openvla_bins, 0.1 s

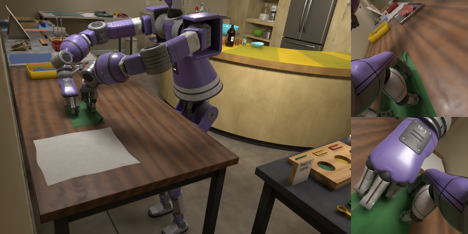R -448 -32 1225, -8 91 41, 48 40 -78, 47, tips 15 16 124, 24 78 126, 7 78 125, -10 41 66. L -378 -42 1263, -9 91 41, 48 40 -78, 48, tips 15 -16 124, 24 -79 126, 7 -79 125, -10 -40 66. Base. Camera 1409, 8 -91 -41

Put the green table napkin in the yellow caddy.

128 129 129 128 128 128 127 128 128 128 128 128 128 128 128 128 128 128 128 128 129 129 128 128 128 128 128 128 128 128 128 128 128 128 128 128 128 128 128 128 128
